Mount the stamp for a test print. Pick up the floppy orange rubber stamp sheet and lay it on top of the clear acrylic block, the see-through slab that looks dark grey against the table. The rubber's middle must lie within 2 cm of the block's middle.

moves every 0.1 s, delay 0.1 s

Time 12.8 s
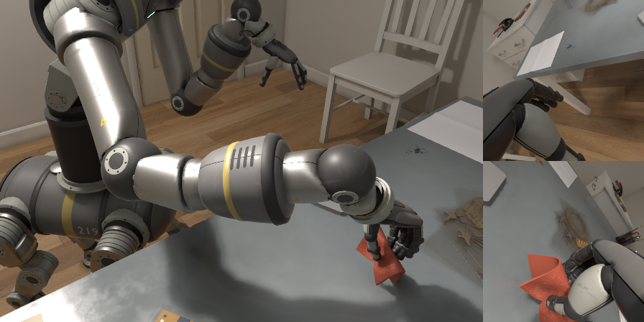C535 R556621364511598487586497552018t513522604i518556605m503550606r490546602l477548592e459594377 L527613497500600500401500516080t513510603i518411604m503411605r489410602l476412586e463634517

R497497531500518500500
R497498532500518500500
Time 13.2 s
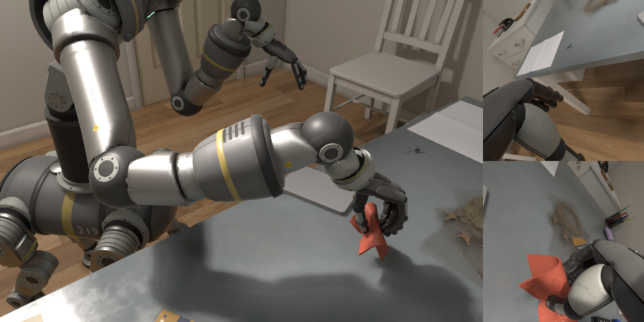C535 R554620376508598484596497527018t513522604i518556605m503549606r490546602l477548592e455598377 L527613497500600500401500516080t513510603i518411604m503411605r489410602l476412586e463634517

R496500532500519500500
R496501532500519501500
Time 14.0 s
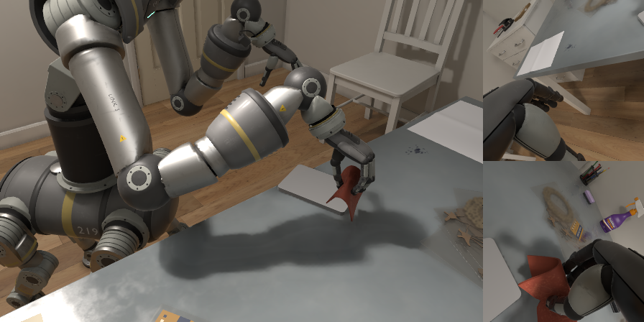C535 R551621402498598482597497476018t513522604i518556605m503549605r490546602l477548592e462609389 L527613497500600500401500516080t513510603i518411604m503411605r489410602l476412586e463634517

R492508529500519501500
R490510529500517501500
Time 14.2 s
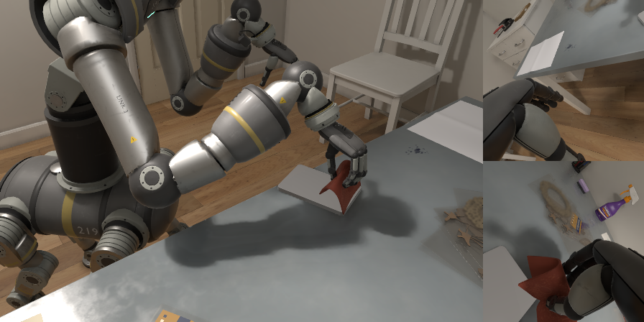C535 R549622409496598483593497462018t513522604i518556606m503549605r490546602l477548592e465612394 L527613497500600500401500516080t513510603i518411604m503411605r489410602l476412586e463634517

R487513529500511500500
R485516527
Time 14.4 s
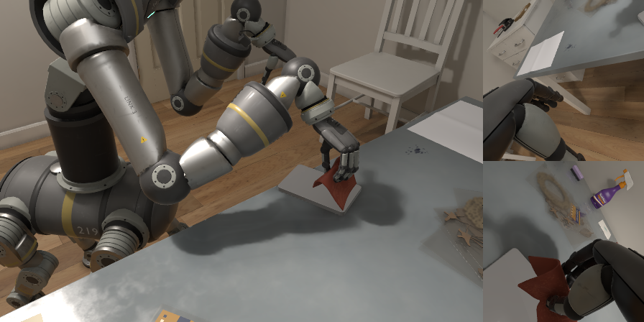C535 R547624417493598484585497447018t513522604i518556606m503549605r490546602l477548592e467615400 L527613497500600500401500516080t513510603i518411604m503411605r489410602l476412586e463634517

R487515518
R492511510
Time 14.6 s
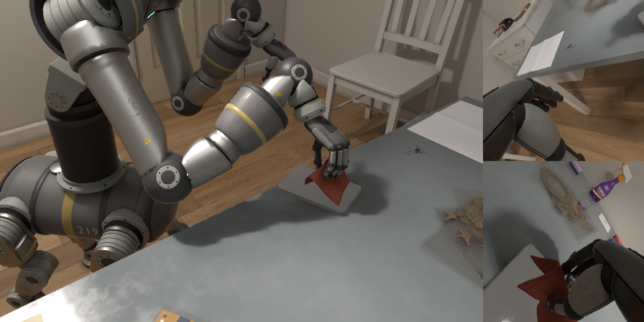C535 R544628423493598484583497444018t513522604i518556606m503549605r490546602l477548592e467618403 L527613497500600500401500516080t513510603i518411604m503411605r489410602l476412586e463634517

R496505504
Re500499498
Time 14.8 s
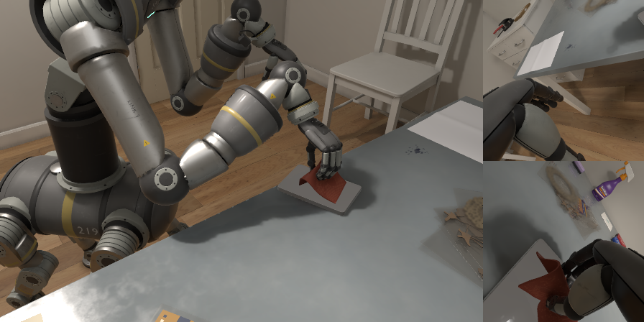C535 R542630425493598484583497444018t513522604i518556606m503549605r490546602l477548592e465620404 L527613497500600500401500516080t513510603i518411604m503411605r489410602l476412586e463634517

hold
R500501500
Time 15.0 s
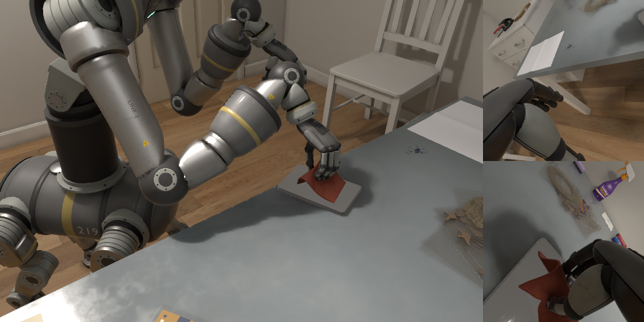C535 R541630426493598484583497444018t513522604i518556606m503549605r490546602l477548592e465619404 L527613497500600500401500516080t513510603i518411604m503411605r489410602l476412586e463634517

Rt499502500m500498500
R500502500500501500500t499495502i500507502m500507502r499509502l499508502
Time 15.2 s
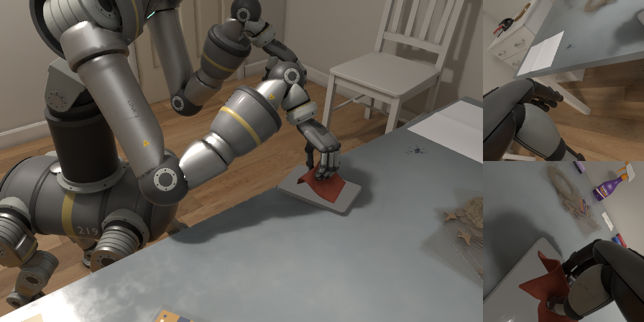C535 R541630426493598484583497444018t513522604i518556606m503549605r490546602l477548592e465619404 L527614497500600500401500516080t513510603i518411604m503411605r489410602l476412586e463634517

R500503500t499481502i500519502m500522502r499525503l498524501
R500505500t500475499i500525499m501532499r500535500l499530497
